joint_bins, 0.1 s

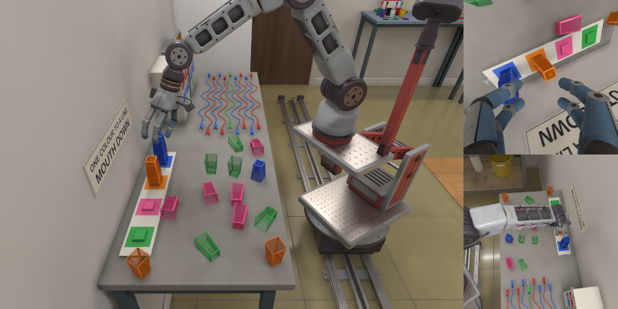R joints 12 30 90 12 37 -61, 974 -113 173, 41 4 -91, 68 65 33, 58, tips 18 -37 147, 18 37 147, -18 37 147, -18 -37 147. Torso joints 382. Base. Camera 1152 667 680, -39 -69 -61, -87 50 0

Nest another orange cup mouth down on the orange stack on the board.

126 131 126 151 127 137 118 128 128 128 128 128 128 128 128 128 128 128 128 128 128 128 128
